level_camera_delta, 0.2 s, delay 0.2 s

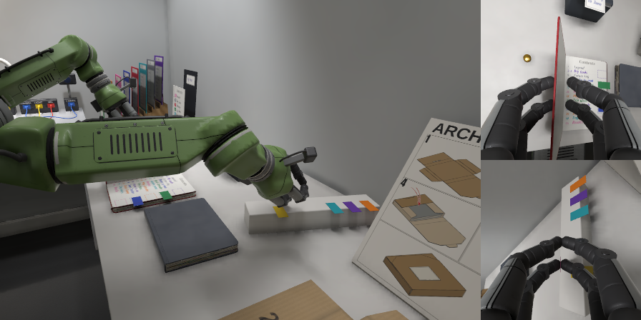R 116 266 566, 53 55 64, 16 68 -72, 0, tips 18 -4 147, 18 8 146, -18 6 147, -18 -7 146. L -293 242 846, 53 85 2, 47 -27 -84, 15, tips 18 15 147, 18 -15 146, -18 -15 146, -18 15 146. Base. Camera 379, 1 35 94, 100 -2 0

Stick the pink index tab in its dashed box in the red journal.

R407488529487493496501t500504498i500495498m500495498r500504498 L499500500500500500499t500500500i500501500m500500500r500500500 B500500500
